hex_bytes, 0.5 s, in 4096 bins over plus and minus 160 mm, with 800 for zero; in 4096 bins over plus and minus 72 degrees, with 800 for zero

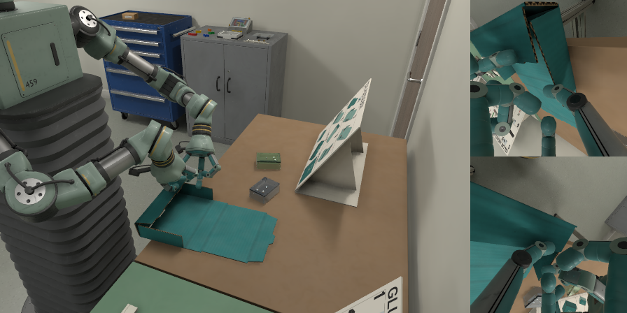R -173 623 837, 7 90 43, 32 -43 85, 11, tips 0 2 146, 17 9 108, -17 10 109. L -107 631 855, -4 74 -67, 4 67 74, 10, tips 0 0 146, 16 -10 108, -16 -10 108. Base. Camera 688, 0 53 85, 100 -1 0

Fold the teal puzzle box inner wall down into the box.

7B27AE8AF80985B82BEA1800800800800800800800800800800800800800800800D77800800800800800800800800800800800800
